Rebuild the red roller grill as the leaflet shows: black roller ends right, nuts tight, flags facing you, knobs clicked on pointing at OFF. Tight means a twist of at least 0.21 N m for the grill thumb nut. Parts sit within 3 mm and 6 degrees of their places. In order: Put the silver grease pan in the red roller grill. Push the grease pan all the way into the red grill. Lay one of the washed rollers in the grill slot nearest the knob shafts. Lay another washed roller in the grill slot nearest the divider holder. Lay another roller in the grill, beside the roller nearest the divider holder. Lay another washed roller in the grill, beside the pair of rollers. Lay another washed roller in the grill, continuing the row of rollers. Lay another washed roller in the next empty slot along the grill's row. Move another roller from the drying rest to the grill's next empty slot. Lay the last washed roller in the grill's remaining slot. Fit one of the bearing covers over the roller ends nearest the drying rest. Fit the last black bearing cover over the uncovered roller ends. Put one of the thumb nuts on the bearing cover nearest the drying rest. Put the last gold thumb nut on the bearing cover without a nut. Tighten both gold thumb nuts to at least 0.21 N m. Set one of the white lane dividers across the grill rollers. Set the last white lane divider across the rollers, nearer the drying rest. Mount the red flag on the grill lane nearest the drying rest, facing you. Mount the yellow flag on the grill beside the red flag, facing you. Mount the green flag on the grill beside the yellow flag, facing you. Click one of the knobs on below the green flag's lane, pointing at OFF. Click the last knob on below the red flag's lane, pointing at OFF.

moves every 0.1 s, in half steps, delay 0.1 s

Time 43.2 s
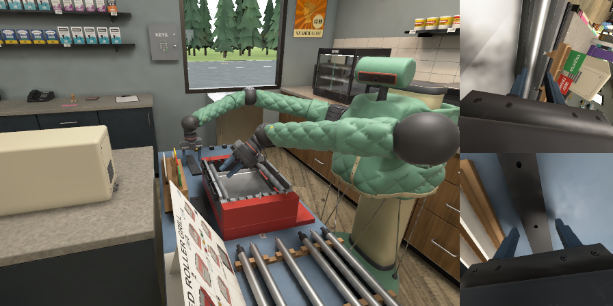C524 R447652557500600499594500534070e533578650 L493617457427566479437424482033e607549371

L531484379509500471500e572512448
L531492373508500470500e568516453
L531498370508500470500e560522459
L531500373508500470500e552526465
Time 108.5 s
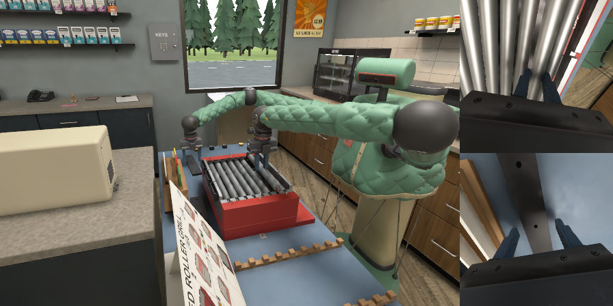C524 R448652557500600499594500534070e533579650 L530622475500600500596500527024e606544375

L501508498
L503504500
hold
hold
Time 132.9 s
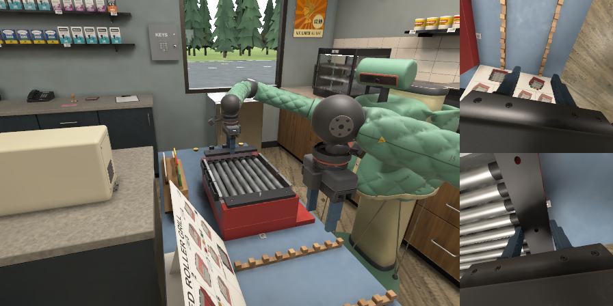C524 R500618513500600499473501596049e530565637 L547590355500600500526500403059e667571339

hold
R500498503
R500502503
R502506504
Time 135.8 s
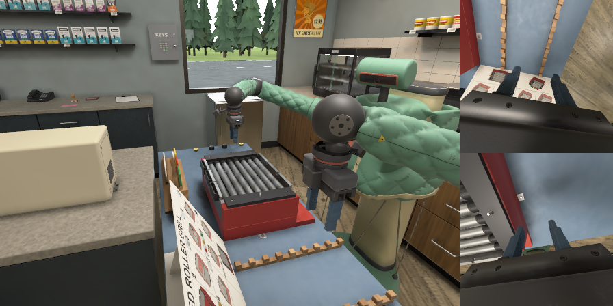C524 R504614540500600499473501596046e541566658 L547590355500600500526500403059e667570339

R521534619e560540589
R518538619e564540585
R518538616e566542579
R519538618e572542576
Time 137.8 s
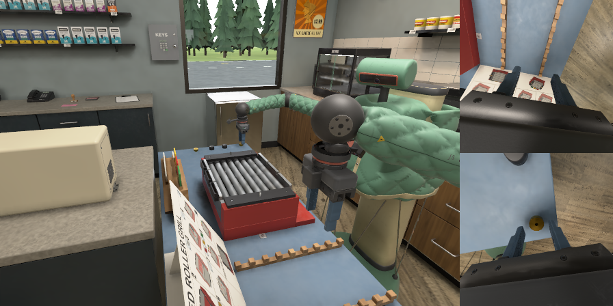C524 R519651629500600500473500596046e610599716 L546590355500600500526500403059e666571339

R497504500
R497506500
R500506500
R501506498
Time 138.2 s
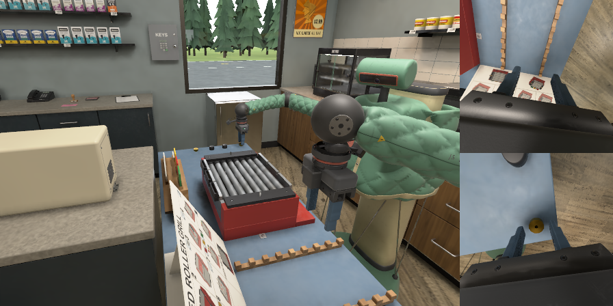C524 R518653629500600500473500596046e610599716 L547590355500600500526500403059e667571339

R503506500
R502508501
R502508501
R501506498
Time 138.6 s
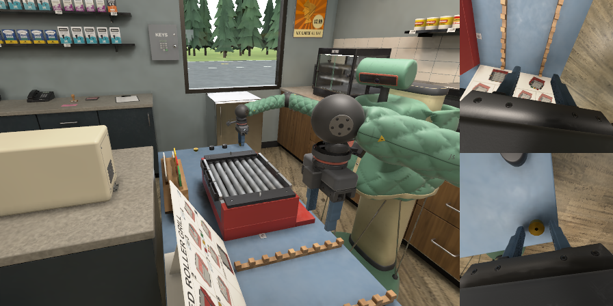C524 R518655629500600500473500596046e610599716 L547590355500600500526500403059e667571339

R501506498
hold
hold
R502496501500502500460
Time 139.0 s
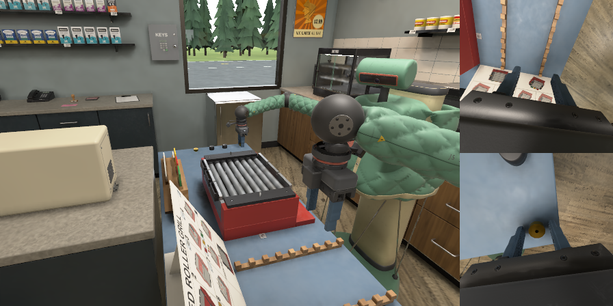C524 R518656629500600500473500596046e610599716 L547590355500600500526500403059e667571339

R502498501500502500460
R503498500500500500460
R503498500500498500471
hold
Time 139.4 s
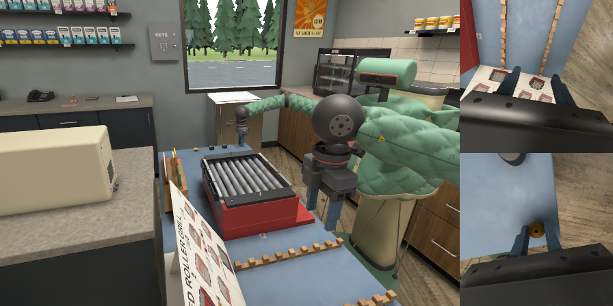C524 R518656629500600500473500596029e610599716 L547590355500600500526500403059e667571339

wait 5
R501498498
hold
hold
hold
R501474498
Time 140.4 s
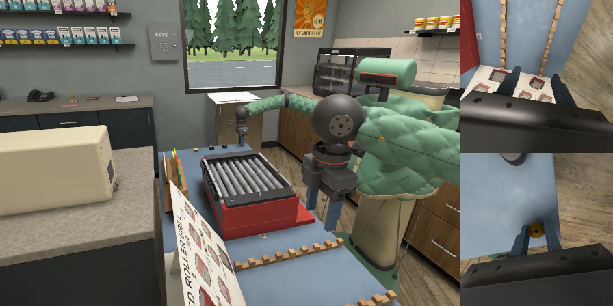C524 R518656629500600500473500596029e609599716 L547590355500600500526500403059e667571339

R502448491
R503428466
R506420436
R504422408
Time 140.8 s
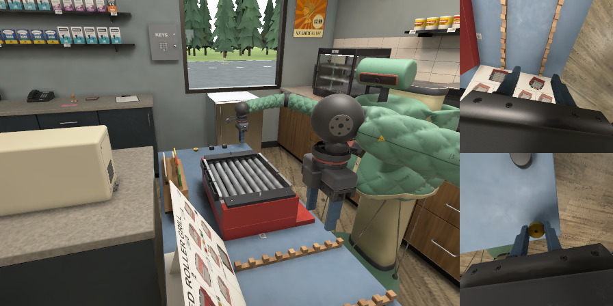C524 R518649627500600500473500596029e607598715 L547590355500600500526500403059e667571339

R505434390e406458455
R506446383
R506448378
R507458376
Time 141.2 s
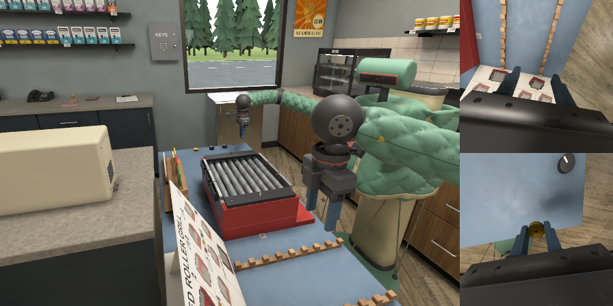C524 R518633603500600500473500596029e589590707 L546590355500600500526500403059e667571339

R506460378e400452429
R507464379e402452420
R506466378e405454414
R506468375e406456404
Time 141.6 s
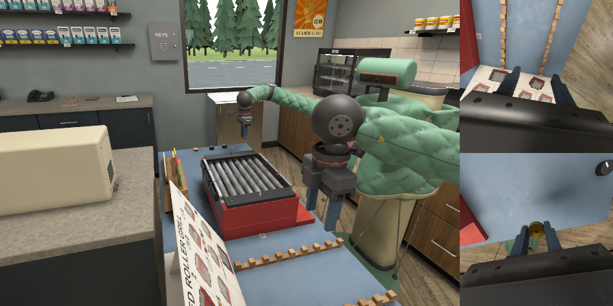C524 R519625579500600500473500596029e568580692 L546590355500600500526500403059e667570339

R504468376e412458400
R506470378e418460394
R507472376e421464386
R506474378e430464386
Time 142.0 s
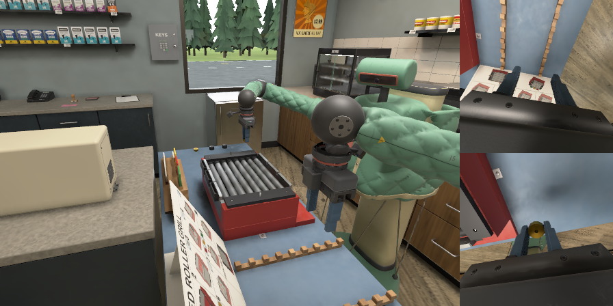C524 R520618548500600501473499596029e549570670 L547590354500600500526500403059e667571339

R505476379e437470384
R504474376e441472376
R506474375e446476373
R506476378e456476377
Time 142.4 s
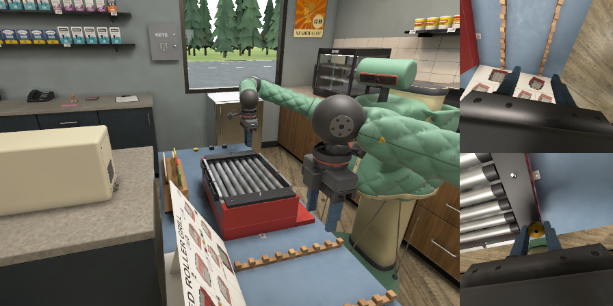C524 R520613520500600501473500596029e535561645 L547590354500600500526500403059e667571339

R506478378e462480374
R506476375e467482368
R506478378e476484370
R504478376e480492368
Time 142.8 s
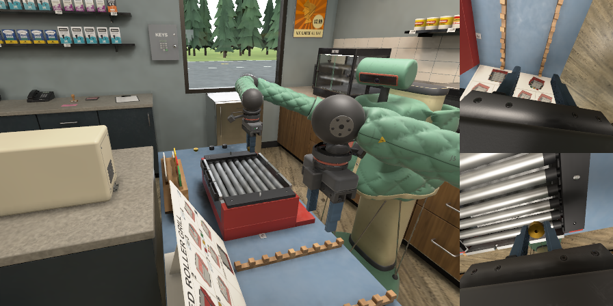C524 R521609492501600501473500596029e527555618 L547590354500600500526500403059e667570339

R503480378e485496368
R506482375e494494364
R506484375e501496362
R504486374e505504361
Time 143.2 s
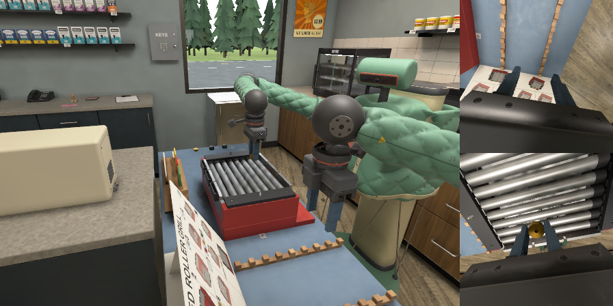C524 R522605464501600501473500596029e525552591 L547590354500600500526500403059e667570339

R504492376e509510365
R505502382e515514370
R504510398
R502518428
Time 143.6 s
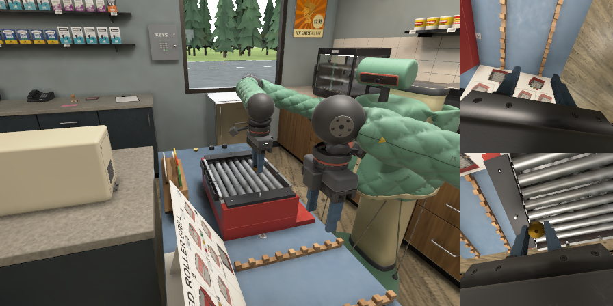C524 R523604436501600501473499596029e527551563 L547590354500600500526500403059e667570339

R500524463
R499516489
hold
hold
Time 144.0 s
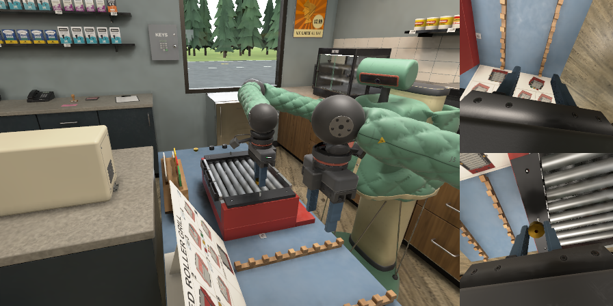C524 R523609425500600500473500596029e529554552 L547590354500600500526500403059e667570339

hold
hold
hold
R499496504
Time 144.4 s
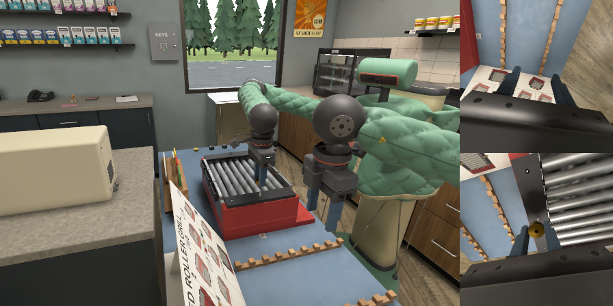C524 R523609425500600500473500596029e529554552 L547590354500600500526500403059e667570339

R500496506
hold
R502496504
hold
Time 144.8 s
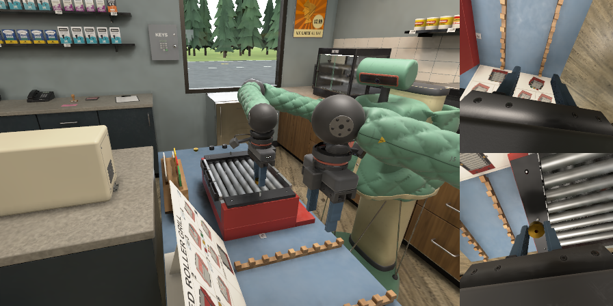C524 R523609425500600500473500596029e528554553 L547590354500600500526500403059e667570339

hold
R506510505
R509524508
R508532507
R506532505
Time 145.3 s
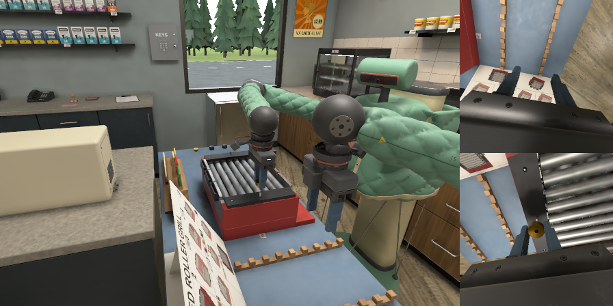C524 R524612426500600500473500596029e528556553 L547590354500600500526500403059e667570339

R506524502
R503514503
hold
R502500504
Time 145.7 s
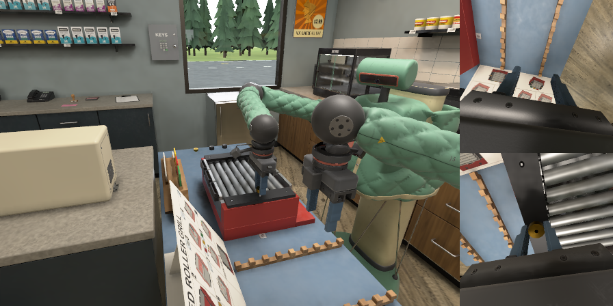C524 R524618426500600500473500596029e527559554 L547590354500600500526500403059e667570339

hold
hold
R502504501
R502510501
